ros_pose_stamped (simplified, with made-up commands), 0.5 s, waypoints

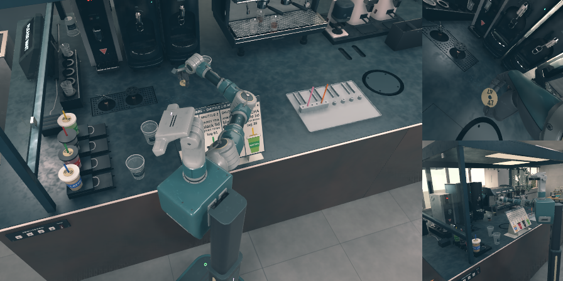R 631 -527 256, 3 0 -100, 94 -35 3, 43, tips 15 18 124, 24 76 125, 6 75 125, -10 41 61, -21 40 55. Base. Camera -399 429 1438, 42 -48 -77, -75 -66 0
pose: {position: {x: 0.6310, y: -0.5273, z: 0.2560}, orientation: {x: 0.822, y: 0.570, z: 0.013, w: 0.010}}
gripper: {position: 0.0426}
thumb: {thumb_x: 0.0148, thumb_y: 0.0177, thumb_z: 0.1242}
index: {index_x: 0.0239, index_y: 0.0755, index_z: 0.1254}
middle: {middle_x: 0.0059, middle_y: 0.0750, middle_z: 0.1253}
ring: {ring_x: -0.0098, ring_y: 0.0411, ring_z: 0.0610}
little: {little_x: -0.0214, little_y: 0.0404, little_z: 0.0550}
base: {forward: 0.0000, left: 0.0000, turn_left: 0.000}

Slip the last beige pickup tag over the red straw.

pose: {position: {x: 0.6308, y: -0.5271, z: 0.2562}, orientation: {x: 0.822, y: 0.570, z: 0.013, w: 0.010}}
gripper: {position: 0.0278}
thumb: {thumb_x: 0.0150, thumb_y: 0.0219, thumb_z: 0.1234}
index: {index_x: 0.0237, index_y: 0.0735, index_z: 0.1252}
middle: {middle_x: 0.0059, middle_y: 0.0735, middle_z: 0.1251}
ring: {ring_x: -0.0099, ring_y: 0.0404, ring_z: 0.0614}
little: {little_x: -0.0210, little_y: 0.0404, little_z: 0.0549}
base: {forward: 0.0594, left: 0.1378, turn_left: 0.092}
